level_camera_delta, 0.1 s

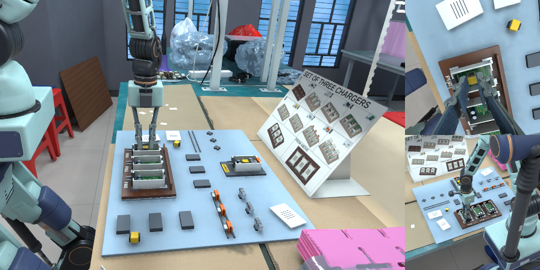R -140 422 851, 0 100 0, 98 0 19, 18. Base. Camera 489, 3 41 91, 100 -8 0

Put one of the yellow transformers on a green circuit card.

R500500501500500500510 B500500500
